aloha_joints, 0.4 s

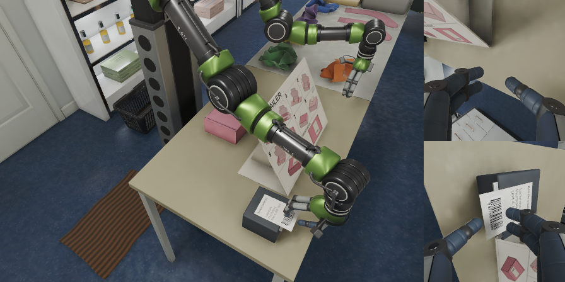R joints 13 42 42 1 -80 165, 613 -360 857, -58 -2 -82, -82 -2 58, 32, tips 0 -25 146, 12 24 147, -12 24 147. L joints 14 21 78 -2 -98 -106, 579 262 864, -3 -62 -79, 3 79 -62, 30, tips 0 24 146, 12 -23 147, -12 -23 147. Torso joints 664. Base. Camera 663 -795 1597, -41 55 -73, 83 55 -5
[0.242, 0.370, 1.353, -0.030, -1.714, -1.857, 0.23, 0.000, 0.024, 0.146, 0.012, -0.023, 0.147, -0.012, -0.023, 0.147, 0.224, 0.734, 0.740, 0.021, -1.390, 2.884, 0.25, 0.000, -0.025, 0.146, 0.012, 0.024, 0.147, -0.012, 0.024, 0.147, 0.664, 0.000, 0.000, 0.000]

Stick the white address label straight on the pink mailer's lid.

[0.242, 0.369, 1.354, -0.030, -1.714, -1.857, 0.23, 0.000, 0.024, 0.146, 0.012, -0.023, 0.146, -0.012, -0.023, 0.146, 0.225, 0.700, 0.751, 0.027, -1.363, 2.871, 0.25, 0.000, -0.025, 0.146, 0.012, 0.023, 0.147, -0.012, 0.024, 0.147, 0.664, 0.000, 0.000, 0.000]
